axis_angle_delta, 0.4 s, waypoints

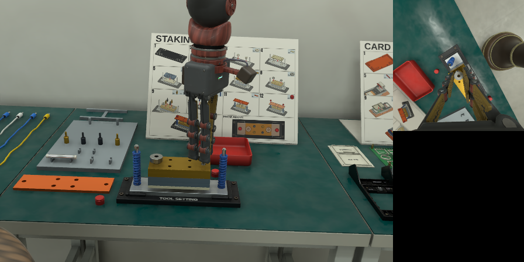R 592 -187 910, 0 0 -100, -96 29 0, 23. Camera -103 -321 1246, 90 20 -39, 23 -97 4

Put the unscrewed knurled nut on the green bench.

position: 0.6 -1.0 4.7; rotation: 0.01 0.00 -1.00 10.6; gripper: 1.6
